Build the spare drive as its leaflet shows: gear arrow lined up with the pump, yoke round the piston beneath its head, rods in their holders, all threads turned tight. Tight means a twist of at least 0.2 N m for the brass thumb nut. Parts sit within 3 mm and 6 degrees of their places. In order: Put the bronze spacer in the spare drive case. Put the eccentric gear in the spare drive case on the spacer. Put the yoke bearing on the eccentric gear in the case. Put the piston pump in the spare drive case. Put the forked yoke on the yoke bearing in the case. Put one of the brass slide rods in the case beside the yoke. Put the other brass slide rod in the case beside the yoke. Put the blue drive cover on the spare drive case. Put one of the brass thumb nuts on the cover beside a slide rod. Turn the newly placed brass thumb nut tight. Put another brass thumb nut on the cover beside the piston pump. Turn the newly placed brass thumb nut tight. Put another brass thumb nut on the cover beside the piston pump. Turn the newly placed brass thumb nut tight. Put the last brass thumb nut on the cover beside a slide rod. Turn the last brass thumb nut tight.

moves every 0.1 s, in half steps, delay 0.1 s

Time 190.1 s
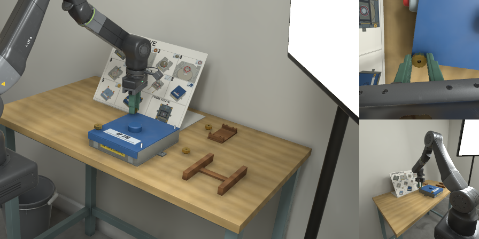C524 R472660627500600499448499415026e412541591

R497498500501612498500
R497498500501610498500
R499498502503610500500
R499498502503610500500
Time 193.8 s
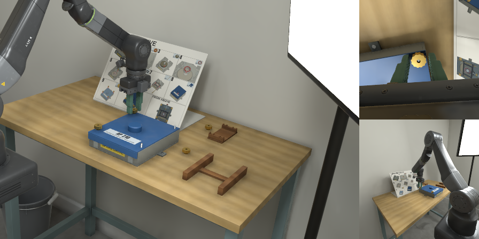C524 R472661628500600500546500589034e412541591

R498498499498392499500
R497498500498390499500
R497498500499390502500
R498498499499390502500
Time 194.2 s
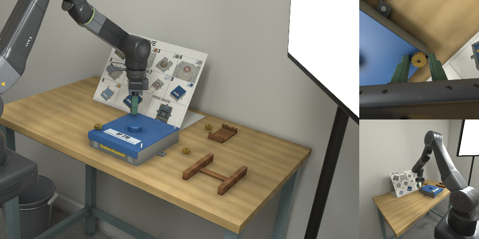C524 R472661628501600500465500594034e412541591

R498500499500390500500
R498498499500390500500
R498498499500392500500
R498498499500392500500
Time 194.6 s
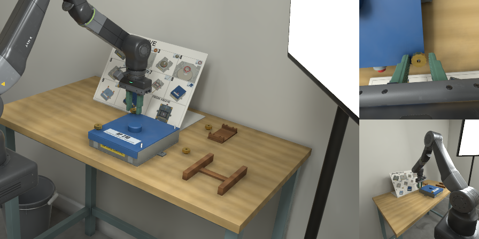C524 R472661628500600500407500537034e412541591

R498498499500390500500
R498498499500390500500
R498498499498390499500
R498500499498390499500
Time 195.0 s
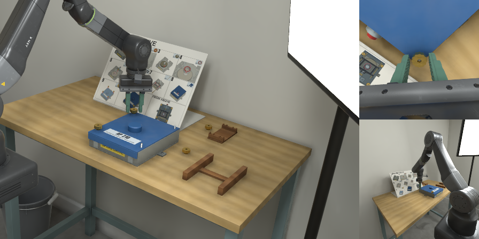C524 R472661628500600500410500456034e412541591

R497500500500390500500
R498498499500392500500
R498498499500392500500
R498498499500408500500
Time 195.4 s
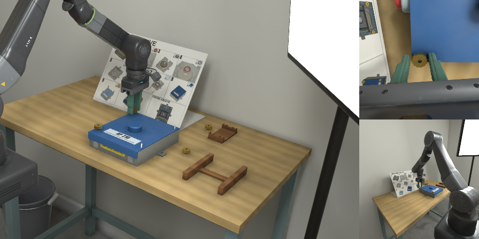C524 R472661628501600499472500404034e412541591

R498498499500450500500
hold
hold
R498500499500500500466
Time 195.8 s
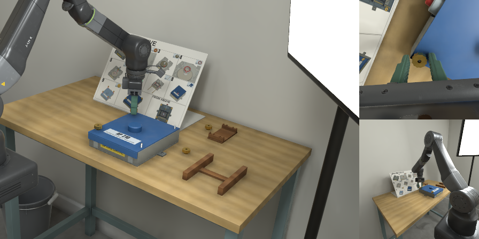C524 R472661628500600500504500400034e412541591

hold
hold
hold
hold
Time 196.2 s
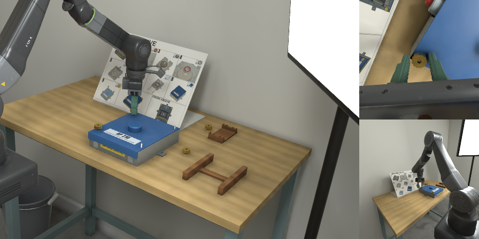C524 R472661627500600499504499400026e412541591

R497498500
R497498500500516500500
R497498500501558498500
R497498500501592498500
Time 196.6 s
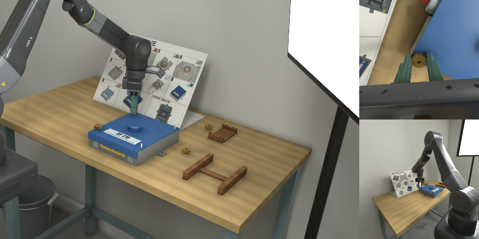C524 R472661627501600499485499401026e412541591

R497498500500604500500
R497498500503604500500
R497498500501604498500
R497498500500606500500
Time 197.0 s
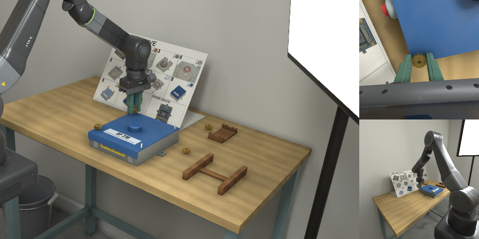C524 R472661627500600499419500441026e412541591

R499498502501606498500
R499498502501606498500
R499498502501604498500
R499498502501604498500
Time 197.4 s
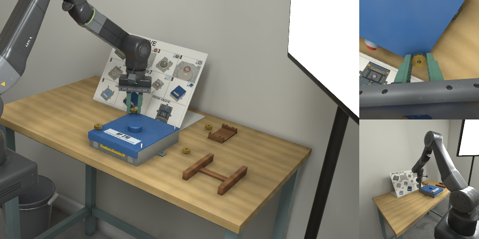C524 R472661627500600499402500517026e412541591

R499498502501606498500
R499498502501606498500
R499498502501604498500
R499498502501604498500
